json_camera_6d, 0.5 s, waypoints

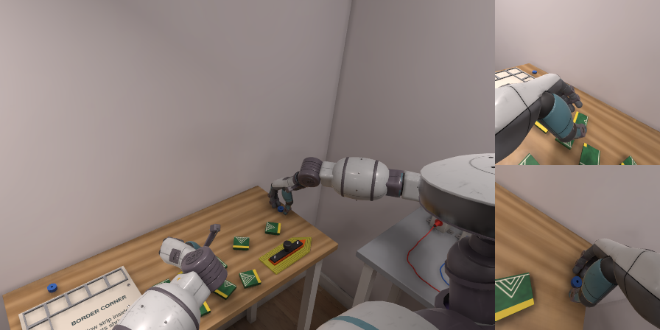R 135 171 1443, -3 86 52, -58 -43 69, 36, tips 21 30 153, 33 86 154, 9 87 154. L -177 250 1062, 15 19 97, 98 13 -17, 40, tips 22 -28 153, 34 -88 155, 9 -88 154. Base. Camera 911, 3 -85 -52
{"right": {"position": [0.135, 0.171, 1.443], "rotation": [-0.813, 0.282, -0.509, -0.582, -0.434, 0.688], "gripper": 0.036, "thumb": [0.021, 0.030, 0.153], "index": [0.033, 0.086, 0.154], "middle": [0.009, 0.087, 0.154]}, "left": {"position": [-0.177, 0.250, 1.062], "rotation": [0.163, -0.972, 0.167, 0.976, 0.134, -0.173], "gripper": 0.040, "thumb": [0.022, -0.028, 0.153], "index": [0.034, -0.088, 0.155], "middle": [0.009, -0.088, 0.154]}, "base": [0.000, 0.000, 0.000]}

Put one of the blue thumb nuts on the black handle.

{"right": {"position": [0.135, 0.178, 1.447], "rotation": [-0.819, 0.280, -0.500, -0.573, -0.436, 0.694], "gripper": 0.019, "thumb": [0.022, 0.042, 0.151], "index": [0.033, 0.081, 0.154], "middle": [0.009, 0.081, 0.153]}, "left": {"position": [-0.177, 0.251, 1.063], "rotation": [0.162, -0.972, 0.168, 0.976, 0.133, -0.174], "gripper": 0.040, "thumb": [0.022, -0.029, 0.153], "index": [0.034, -0.087, 0.154], "middle": [0.009, -0.089, 0.154]}, "base": [0.000, 0.000, 0.000]}
